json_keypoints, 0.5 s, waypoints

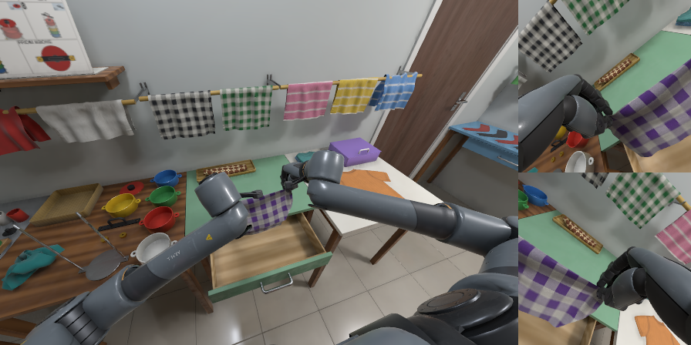R 513 -252 1053, 11 1 -99, 99 1 11, 0, tips 18 43 122, 24 58 124, 6 54 123, -14 43 57. L 513 -35 1050, 12 0 -99, -99 1 -12, 0, tips 17 -42 122, 24 -57 124, 6 -53 123, -14 -43 57. Base. Head -17 40. Camera 123 -25 1489, 73 -23 -64, -30 -95 0
{"right": {"points": [499.7, -253.7, 1172.2, 503.1, -252.2, 1051.8, 523.0, -252.1, 1054.0], "thumb": [18.1, 43.0, 121.7], "index": [24.5, 57.6, 124.5], "middle": [5.6, 53.6, 122.8], "ring": [-13.5, 42.6, 56.6]}, "left": {"points": [498.3, -35.6, 1168.7, 502.7, -35.4, 1048.4, 522.6, -35.6, 1050.7], "thumb": [17.1, -41.6, 122.2], "index": [24.4, -56.6, 124.3], "middle": [5.6, -53.4, 122.7], "ring": [-13.5, -42.8, 56.6]}, "base": [0.0, 0.0, 0.000], "head": [-0.302, 0.699]}

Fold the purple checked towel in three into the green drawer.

{"right": {"points": [510.8, -254.7, 1168.3, 513.2, -253.3, 1047.9, 533.1, -253.0, 1049.9], "thumb": [20.1, 62.8, 112.6], "index": [23.4, 45.2, 119.9], "middle": [5.6, 45.8, 118.8], "ring": [-13.3, 42.0, 57.3]}, "left": {"points": [509.3, -36.6, 1166.8, 512.6, -36.4, 1046.4, 532.9, -36.6, 1048.7], "thumb": [20.2, -62.3, 112.9], "index": [23.4, -45.1, 119.9], "middle": [5.6, -45.0, 118.7], "ring": [-13.3, -42.0, 57.2]}, "base": [0.3, 0.0, 0.001]}
